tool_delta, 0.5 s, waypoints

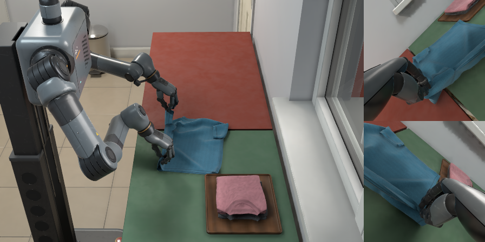R -93 1173 1415, -8 100 1, 99 8 -12, 0, tips 16 45 120, 24 57 124, 6 60 124, -13 54 121. L -80 1132 1689, -1 100 0, -97 0 22, 0, tips 17 -47 120, 24 -54 124, 6 -57 124, -13 -52 121. Base. Camera 1224, -1 58 81, 100 1 0

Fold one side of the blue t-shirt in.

R500521497511500500500t504516493i499487495m500494498r500501500 L494457496500500480500t503483492i499513495m500507497r500500500 B500500500
